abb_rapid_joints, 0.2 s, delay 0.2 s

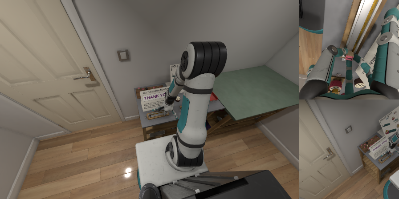R joints 12 24 135 2 17 20, 425 -77 36, 6 0 -100, 83 -56 5, 21, tips 0 -18 146, 109 -35 133, 11 15 146, -11 15 147, -105 -34 135. Torso joints 640. Base. Camera 14 170 818, 59 -14 -80, -23 -97 0
MoveAbsJ [12.5,24.2,135.4,2.0,17.1,19.7], vmax, fine, tool0;
g_MoveTo 20.9;
Set_thumb [0.0,-17.9,146.4];
Set_index [108.7,-35.2,133.1];
Set_middle [11.2,15.2,146.3];
Set_ring [-10.7,15.1,146.5];
Set_little [-105.4,-34.4,134.9];
Set_torso [640.3];
Set_base [0.0,0.0,0.0];

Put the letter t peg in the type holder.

MoveAbsJ [12.5,24.4,135.5,1.8,16.7,19.9], vmax, fine, tool0;
g_MoveTo 25.9;
Set_thumb [0.0,-21.8,146.3];
Set_index [108.9,-35.2,133.1];
Set_middle [12.9,18.0,146.5];
Set_ring [-12.8,17.9,146.7];
Set_little [-105.4,-34.5,134.9];
